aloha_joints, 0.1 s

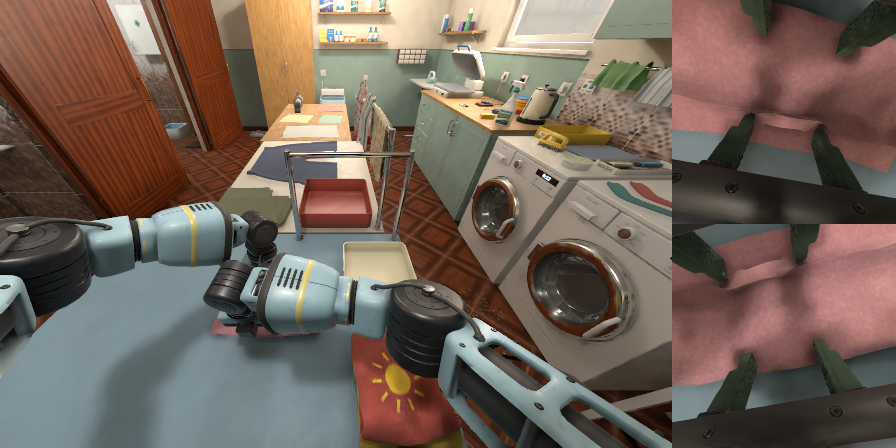R joints 92 -18 -88 62 59 -87 81, 450 176 816, 15 0 -99, -1 -100 0, 62. L joints 112 26 -112 75 100 -73 -134, 546 177 815, -15 0 -99, 1 100 0, 62. Torso joints 429. Base. Head 0 39. Camera 188 0 1349, 78 0 -63, 0 -100 0
[1.948, 0.454, -1.950, 1.316, 1.751, -1.273, -2.336, 0.56, 1.603, -0.314, -1.542, 1.088, 1.025, -1.511, 1.418, 0.57, 0.429, 0.000, 0.000, 0.000, -0.001, 0.682]

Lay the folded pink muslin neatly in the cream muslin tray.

[1.942, 0.450, -1.950, 1.307, 1.750, -1.271, -2.341, 0.56, 1.599, -0.317, -1.544, 1.080, 1.023, -1.506, 1.414, 0.57, 0.428, 0.000, 0.000, 0.000, -0.001, 0.684]
